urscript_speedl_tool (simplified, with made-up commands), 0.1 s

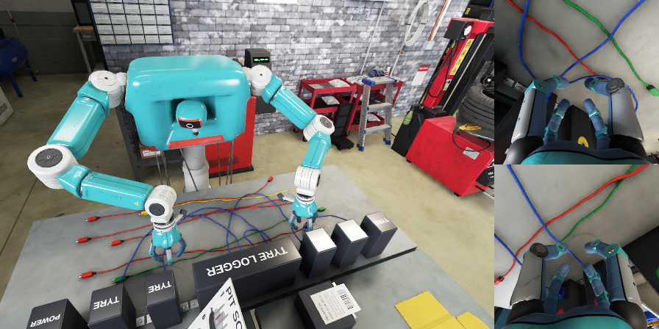R -205 703 444, 0 99 -14, 38 -13 -92, 36, tips 0 -25 123, 25 0 123, 0 25 123, -25 0 123. L 243 704 586, 11 99 -7, -30 10 95, 37, tips 0 25 123, 25 0 123, 0 -25 123, -25 0 123. Base. Camera 1591, 3 60 80, 100 -6 0

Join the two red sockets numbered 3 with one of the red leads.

right: speedl(in_tool([-0.194, -0.030, 0.009, 0.10, -0.06, 0.67]), a=5)
right: rq_move(183)
right: set_thumb([0.000, 0.000, 0.000])
right: set_index([0.000, 0.000, 0.000])
right: set_middle([0.000, 0.000, 0.000])
right: set_ring([0.000, 0.000, 0.000])
left: speedl(in_tool([-0.026, 0.022, -0.002, -0.06, -0.03, -0.68]), a=5)
left: rq_move(180)
left: set_thumb([0.000, 0.000, 0.000])
left: set_index([0.000, 0.000, 0.000])
left: set_middle([0.000, 0.000, 0.000])
left: set_ring([0.000, 0.000, 0.000])
set_base([0.000, 0.000, 0.00])
